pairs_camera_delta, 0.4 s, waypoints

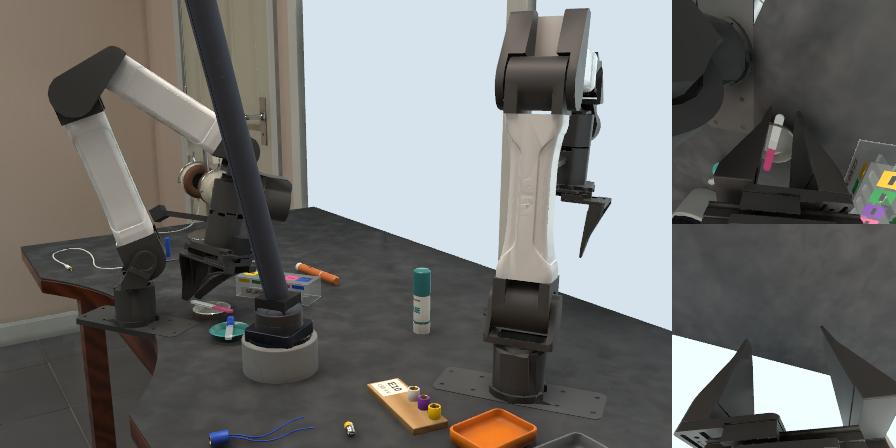R 323 32 1065, -5 98 21, -89 -14 43, 75. L -235 112 1178, -19 98 11, 53 1 85, 26. Camera 1204, -2 -97 -23

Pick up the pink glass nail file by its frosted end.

L: position x=+0 y=+11 z=+4
